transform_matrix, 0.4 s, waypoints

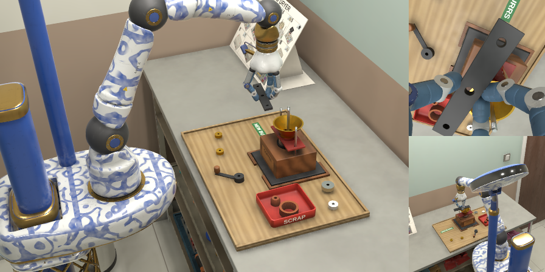R 523 56 235, -2 1 -100, 99 -13 -2, 16, tips 0 -25 146, 7 9 142, -7 9 142. Base. Camera -11 -1308 1115, 20 80 -57, 96 -28 -6
matrix: 0.127 0.992 -0.021 0.523 0.992 -0.127 0.012 0.056 0.009 -0.022 -1.000 0.235; gripper: 0.016; thumb: 0.000 -0.025 0.146; index: 0.007 0.009 0.142; middle: -0.007 0.009 0.142
base: 0.000 0.000 0.000

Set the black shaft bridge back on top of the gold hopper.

matrix: 0.000 1.000 -0.029 0.594 1.000 0.001 0.005 -0.015 0.005 -0.029 -1.000 0.250; gripper: 0.001; thumb: 0.000 -0.009 0.139; index: 0.001 0.001 0.137; middle: -0.001 0.000 0.136
